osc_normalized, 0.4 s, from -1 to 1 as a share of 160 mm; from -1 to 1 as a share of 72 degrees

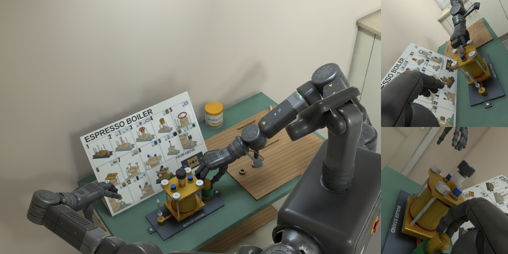R 455 -147 88, 25 32 -91, 57 71 41, 23, tips 13 27 124, 25 65 125, 6 65 125, -10 40 59, -21 40 54. L 596 193 209, -3 -28 -96, 10 95 -28, 96, tips 15 12 123, 21 -106 124, 4 -106 125, -13 -107 122, -28 -104 102. Base. Camera -147 727 1281, 45 -60 -66, -83 -56 -6

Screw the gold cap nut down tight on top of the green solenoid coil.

[-0.005, 0.007, -0.002, -0.001, 0.008, -0.478, 0.83, 0.005, 0.007, 0.000, 0.000, 0.000, 0.000, 0.000, 0.000, 0.000, 0.000, 0.000, 0.000, -0.003, 0.006, -0.005, 0.000, 0.000, 0.000, 0.000, 0.000, 0.000, -1.00, 0.000, 0.000, 0.000, 0.000, 0.000, 0.000, 0.000, 0.000, 0.000, 0.000, 0.000, 0.000, 0.000, 0.000, 0.000, 0.000, 0.000, 0.000]
